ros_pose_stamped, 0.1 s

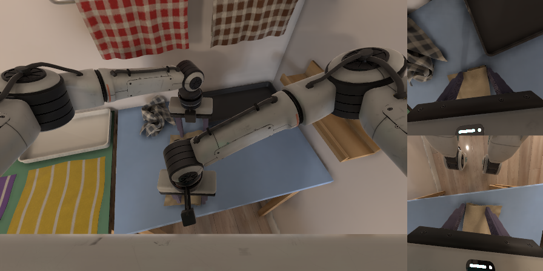R 285 36 23, 0 0 -100, 4 100 0, 62. L 523 39 21, 0 0 -100, -4 -100 0, 74. Base. Head 0 56. Camera 141 0 574, 56 0 -83, 0 -100 0
right_pose: {position: {x: 0.2853, y: 0.0365, z: 0.0232}, orientation: {x: 0.018, y: 1.000, z: -0.001, w: 0.002}}
right_gripper: {position: 0.0619}
left_pose: {position: {x: 0.5233, y: 0.0385, z: 0.0208}, orientation: {x: -1.000, y: 0.019, z: 0.001, w: 0.002}}
left_gripper: {position: 0.0739}
base: {forward: 0.0000, left: 0.0000, turn_left: 0.000}
head: {pan: 0.000, tilt: 0.976}

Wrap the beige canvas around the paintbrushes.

right_pose: {position: {x: 0.2848, y: 0.0364, z: 0.0183}, orientation: {x: 0.018, y: 1.000, z: -0.001, w: 0.002}}
left_pose: {position: {x: 0.5239, y: 0.0385, z: 0.0164}, orientation: {x: -1.000, y: 0.019, z: 0.001, w: 0.002}}
base: {forward: -0.0001, left: 0.0000, turn_left: 0.000}
